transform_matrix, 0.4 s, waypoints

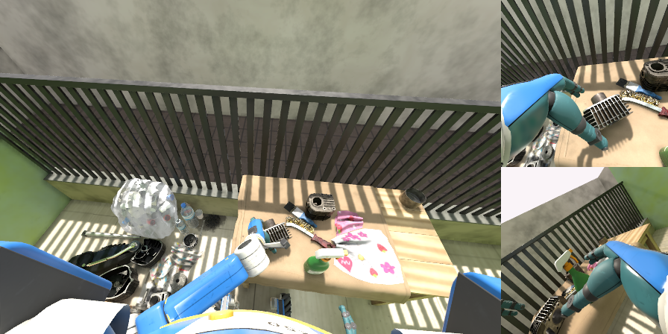R 160 -213 175, 91 41 -9, 41 -91 9, 96, tips 15 -12 123, 21 106 124, 4 106 125. L 387 -35 186, 11 -42 -90, -89 -44 9, 96, tips 15 12 123, 21 -106 124, 4 -106 125. Base. Camera 132 5 885, 64 5 -77, 7 -100 0
right matrix: 0.046 0.413 0.910 0.160 0.115 -0.907 0.406 -0.213 0.992 0.086 -0.090 0.175; gripper: 0.096; thumb: 0.015 -0.012 0.123; index: 0.021 0.106 0.124; middle: 0.004 0.106 0.125
left matrix: 0.436 -0.893 0.109 0.387 -0.796 -0.439 -0.416 -0.035 0.420 0.094 -0.903 0.186; gripper: 0.096; thumb: 0.015 0.012 0.123; index: 0.021 -0.106 0.124; middle: 0.004 -0.106 0.125
base: 0.000 0.000 0.000

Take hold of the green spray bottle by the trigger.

right matrix: 0.041 0.416 0.908 0.156 0.120 -0.905 0.409 -0.214 0.992 0.092 -0.087 0.175
left matrix: 0.434 -0.894 0.113 0.385 -0.796 -0.440 -0.416 -0.036 0.421 0.090 -0.902 0.187
base: 0.051 0.028 0.000
